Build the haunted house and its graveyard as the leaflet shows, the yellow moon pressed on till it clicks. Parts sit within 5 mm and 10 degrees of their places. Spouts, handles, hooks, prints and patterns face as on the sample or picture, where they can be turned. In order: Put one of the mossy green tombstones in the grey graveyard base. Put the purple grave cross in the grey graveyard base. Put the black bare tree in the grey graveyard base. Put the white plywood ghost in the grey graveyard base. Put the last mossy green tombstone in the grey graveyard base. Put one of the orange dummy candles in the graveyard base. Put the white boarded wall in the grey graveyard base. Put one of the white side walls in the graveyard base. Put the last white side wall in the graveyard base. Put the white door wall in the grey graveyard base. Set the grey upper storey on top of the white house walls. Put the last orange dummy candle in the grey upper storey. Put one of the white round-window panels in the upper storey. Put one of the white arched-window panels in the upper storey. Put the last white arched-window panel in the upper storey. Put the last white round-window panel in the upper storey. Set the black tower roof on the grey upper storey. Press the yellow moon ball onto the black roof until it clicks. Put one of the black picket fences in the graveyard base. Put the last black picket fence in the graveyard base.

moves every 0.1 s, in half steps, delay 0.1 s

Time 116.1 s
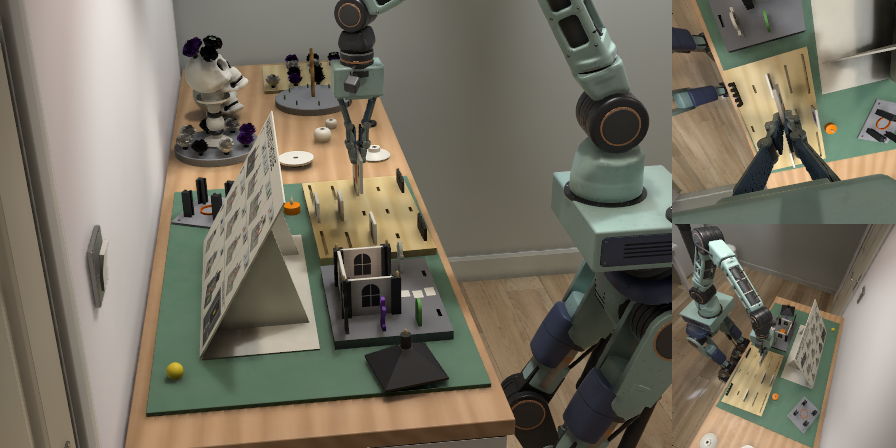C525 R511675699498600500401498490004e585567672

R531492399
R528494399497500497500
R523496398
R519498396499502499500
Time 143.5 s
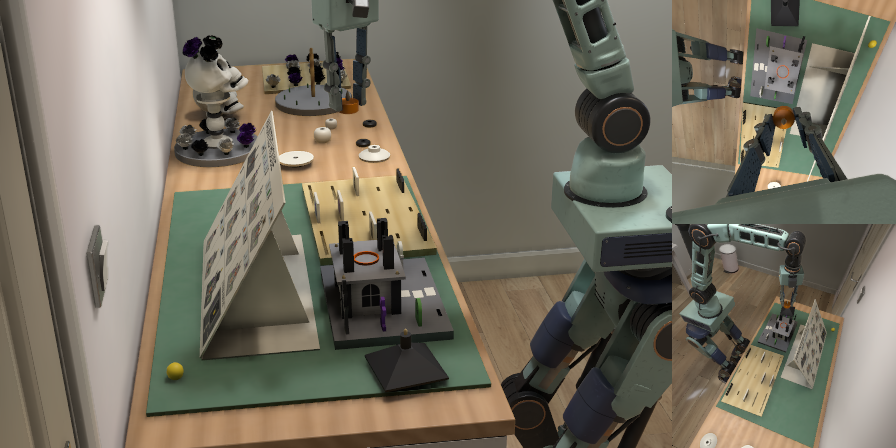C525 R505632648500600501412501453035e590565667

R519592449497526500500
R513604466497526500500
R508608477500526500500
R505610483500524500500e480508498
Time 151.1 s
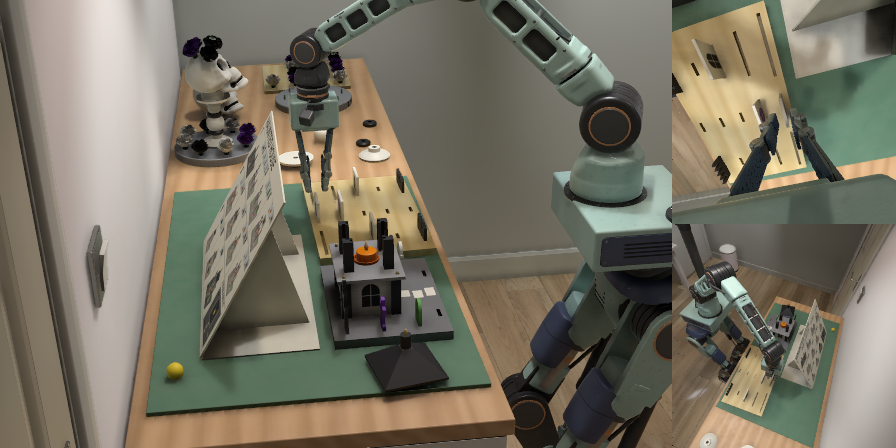C525 R487698723500600500401500489022e559588693

R500540500
R500542500
R500534500
R501520499500500500478
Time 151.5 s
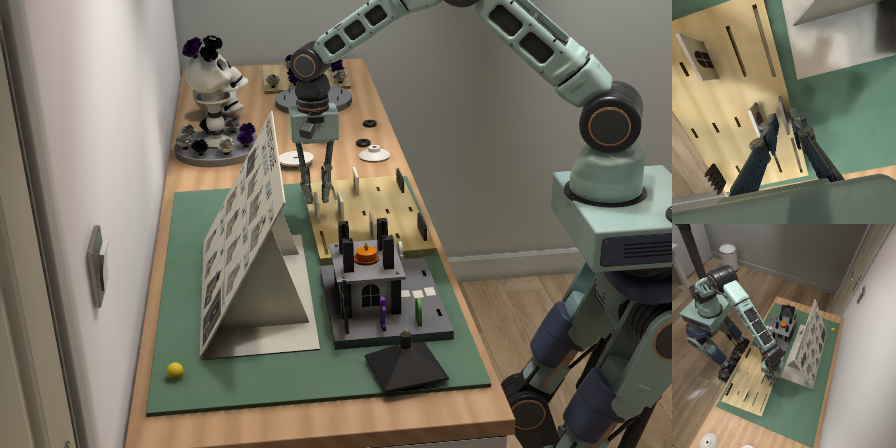C525 R487706723500600500401500489022e556591694

R501510499
R500504500
hold
hold
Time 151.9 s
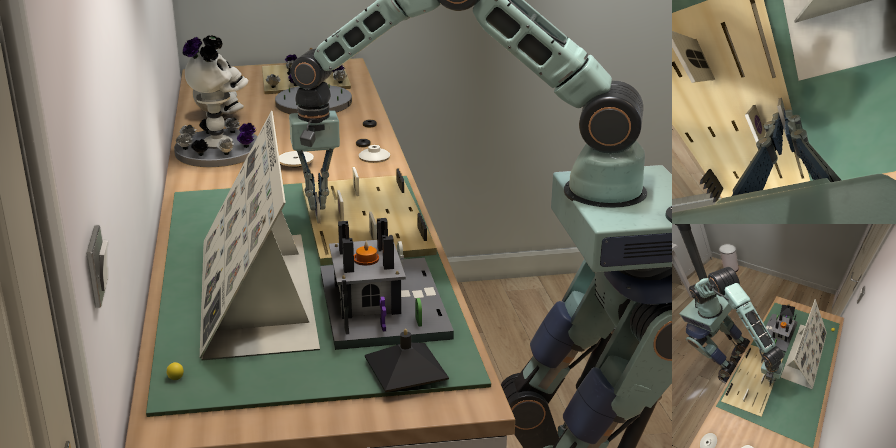C525 R487708723500600500401500489005e555591694

hold
hold
R500486500
R500472497
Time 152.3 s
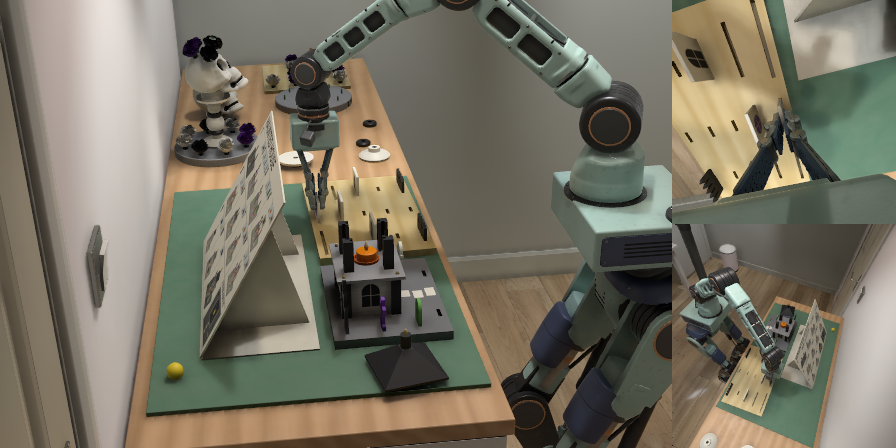C525 R487707723500600500401500489004e556591694

R504456490
R508448477
R517442453
R524442429
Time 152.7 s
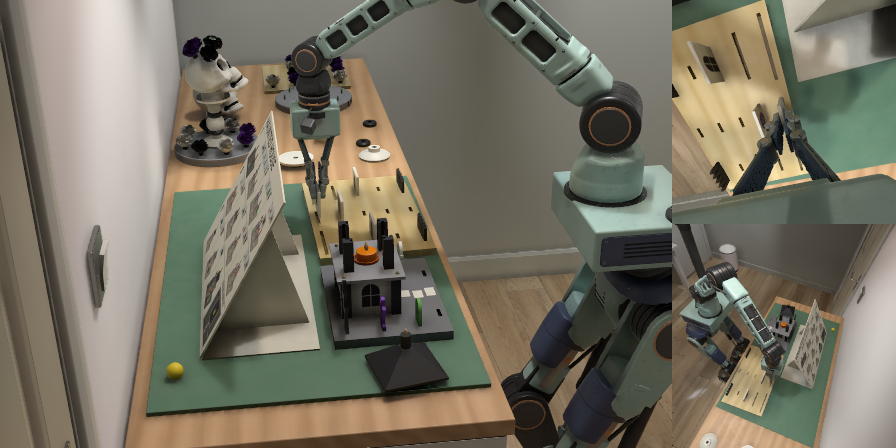C525 R488698719499600500401499489004e561584690

R532444414
R534448410500502497500
R534452410
R533454405
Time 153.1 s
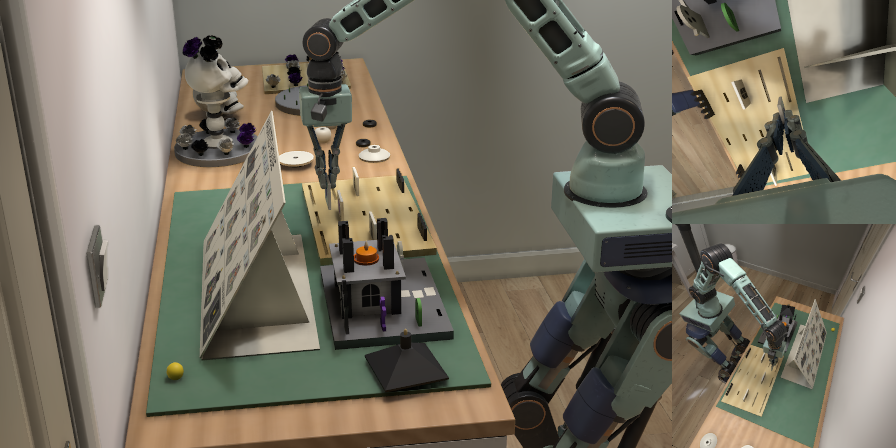C525 R494686701500600500401500490004e571575680

R535456403
R536460405
R536462405499502499500
R535464403
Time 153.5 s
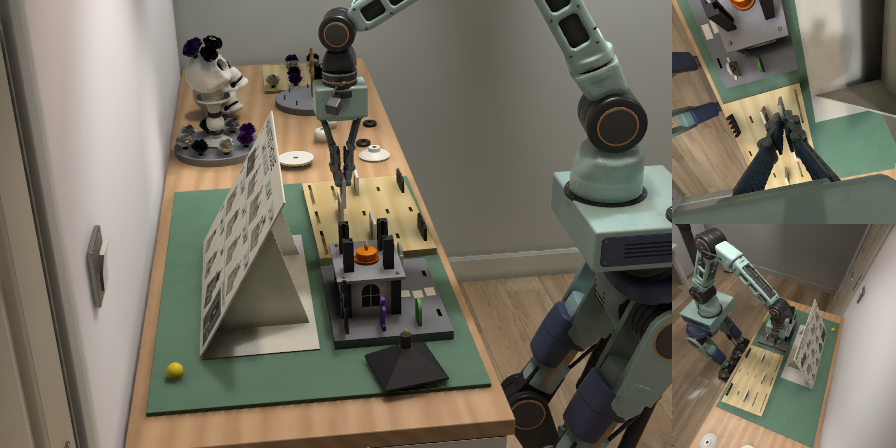C525 R502677680500600501401500490004e582568672

R535466403
R536468402
R536470402
R535472400
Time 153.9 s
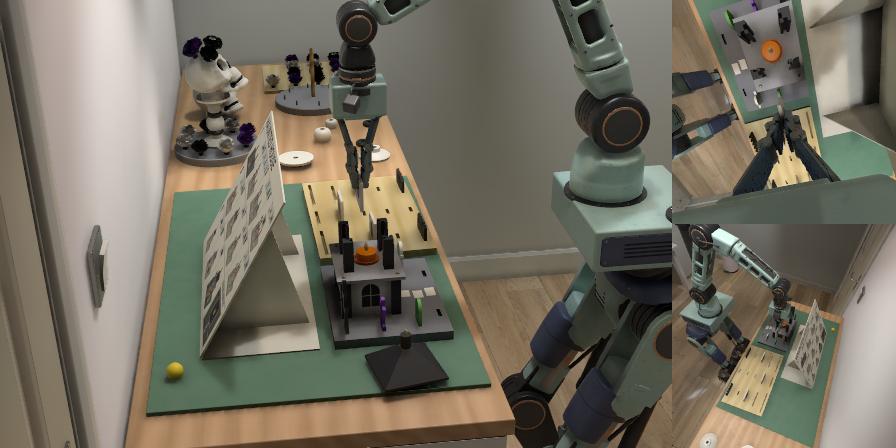C525 R510670659500600501400500491004e591565667

R533482405
R529492415499502499500
R521504440
R511512469
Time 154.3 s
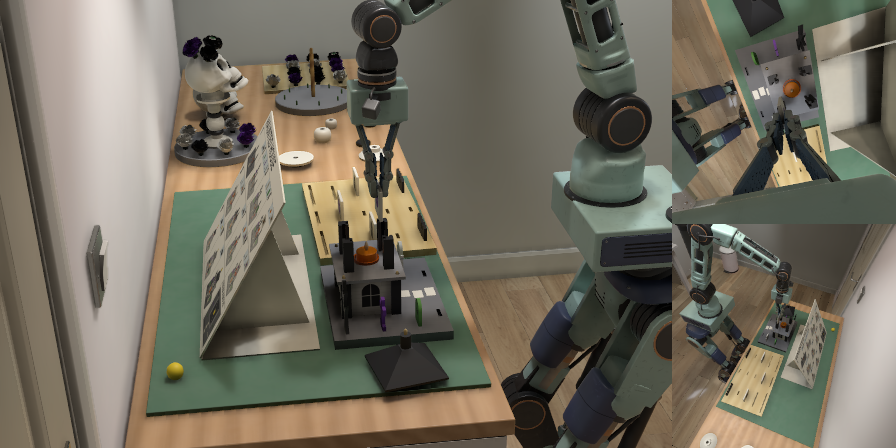C525 R516666640500600501400501491004e594564664

R505512489
hold
R500500500
hold
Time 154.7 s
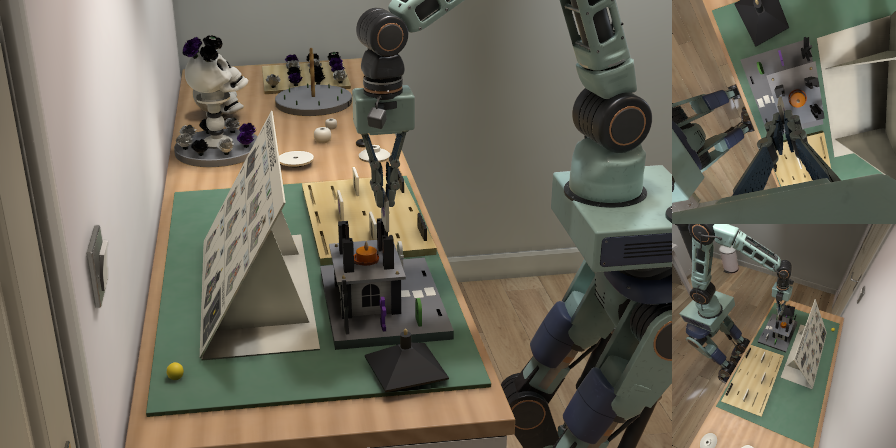C525 R517668637501600500400501492004e593564664

hold
R500504500
R500506500500498500500
R500508500
R499510501
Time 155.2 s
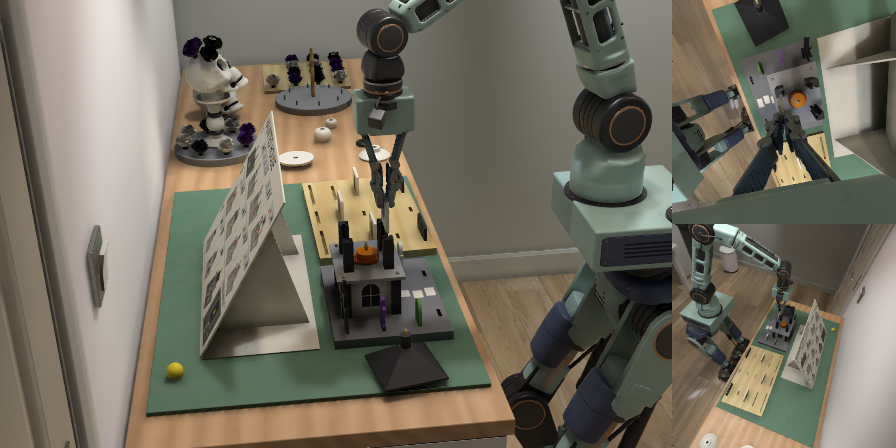C525 R517669637501600500400501491004e593564663

R499510501
R500508500
R500508500
R500510500500500503500
